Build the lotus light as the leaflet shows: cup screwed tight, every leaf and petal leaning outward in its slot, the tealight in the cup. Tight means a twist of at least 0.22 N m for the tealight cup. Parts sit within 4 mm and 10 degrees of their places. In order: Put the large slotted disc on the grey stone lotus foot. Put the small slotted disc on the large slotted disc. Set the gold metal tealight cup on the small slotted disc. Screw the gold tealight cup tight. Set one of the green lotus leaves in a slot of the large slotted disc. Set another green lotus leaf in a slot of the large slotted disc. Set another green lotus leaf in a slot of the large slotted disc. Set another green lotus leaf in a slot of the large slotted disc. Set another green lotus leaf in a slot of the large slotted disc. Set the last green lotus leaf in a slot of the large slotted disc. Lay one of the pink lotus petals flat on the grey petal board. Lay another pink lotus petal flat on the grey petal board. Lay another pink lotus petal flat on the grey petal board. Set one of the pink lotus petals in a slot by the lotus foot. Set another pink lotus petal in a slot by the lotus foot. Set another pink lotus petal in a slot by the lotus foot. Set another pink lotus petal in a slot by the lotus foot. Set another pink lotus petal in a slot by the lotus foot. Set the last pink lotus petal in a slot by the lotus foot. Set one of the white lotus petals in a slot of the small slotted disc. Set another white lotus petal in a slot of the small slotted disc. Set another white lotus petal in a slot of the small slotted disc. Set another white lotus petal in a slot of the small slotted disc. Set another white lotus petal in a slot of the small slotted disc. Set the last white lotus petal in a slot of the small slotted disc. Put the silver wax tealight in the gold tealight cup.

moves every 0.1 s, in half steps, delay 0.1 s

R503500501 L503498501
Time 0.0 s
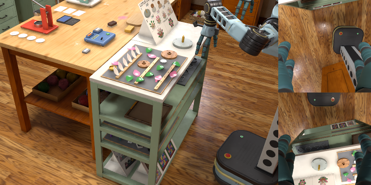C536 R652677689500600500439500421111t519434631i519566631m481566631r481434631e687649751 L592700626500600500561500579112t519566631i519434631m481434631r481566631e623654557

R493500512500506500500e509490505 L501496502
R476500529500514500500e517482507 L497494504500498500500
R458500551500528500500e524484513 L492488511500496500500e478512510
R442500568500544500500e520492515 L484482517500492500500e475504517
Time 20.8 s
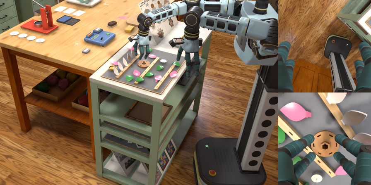C536 R511743681493600497456500590033t519475631i519525631m481525631r481475631e585677712 L556681552500600501479500598112t519566631i519434631m481434631r481566631e628631526

hold
hold
R504498505
hold
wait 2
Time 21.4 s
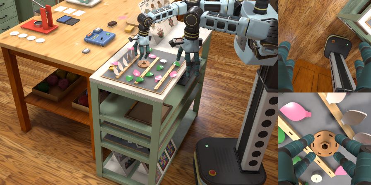C536 R511743681493600497456500590033t519475631i519525631m481525631r481475631e585677713 L556681552500600500479500598112t519566631i519434631m481434631r481566631e628631526

R506514504
R508528507
R508540507
R507542505
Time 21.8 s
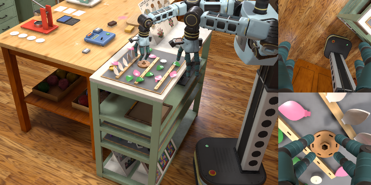C536 R511746682493600497456500590033t519475631i519525631m481525631r481475631e585678713 L556681552500600501479500598112t519566631i519434631m481434631r481566631e628631526

R504540503
R504536503
R503530501
R503524501
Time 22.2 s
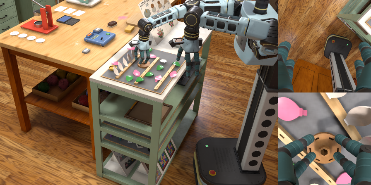C536 R511752682493600497456500590033t519475631i519525631m481525631r481475631e585682712 L556681552500600500479500598112t519566631i519434631m481434631r481566631e628631526

R504514500
hold
hold
Rt500506500i500495500m500495500r500505500
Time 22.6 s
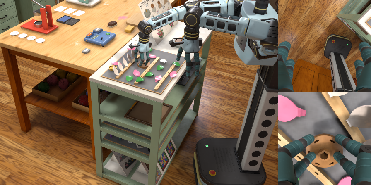C536 R511754682493600497456500590033t519475631i519525631m481525631r481475631e585682712 L556681552500600500479500598112t519566631i519434631m481434631r481566631e628631526

hold
Rt500506500i500495500r500505500
Rt500505500i500495500m500495500r500505500
Rt500501500i500498500m500498500r500502500
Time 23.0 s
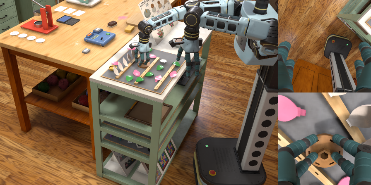C536 R512754682493600497456500590020t519483631i519519631m481519631r481481631e585682712 L556681552500600501479500598112t519566631i519434631m481434631r481566631e628631526

Rt500504499i500494499m500495499r500506499
Rt500507497i500489496m500490496r500511496
Rt500510496i500485494m500485494r500515494
Ri500488495m500486495
Rt500504499i500494498m500487496
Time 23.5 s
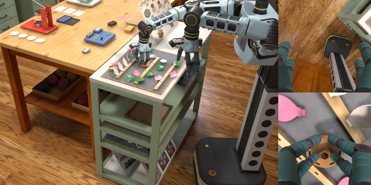C536 R511754682493600497456500590001t519490628i519508627m481517630r481483630e585682712 L556681552500600500479500598112t519566631i519434631m481434631r481566631e628631526

Rt500493503i500510504m500499501r500501501
Rm500498501
Ri500509504
Rt500497501r500503500
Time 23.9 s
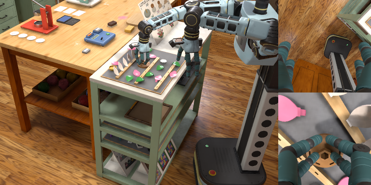C536 R512754682493600497456500590011t519486630i519513630m481518632r481482632e585682712 L556681552500600500479500598112t519566631i519434631m481434631r481566631e628631526

R503498501499500498500m500496500
R504494503r500504499
R504486503m500495499
R504478503r500505499
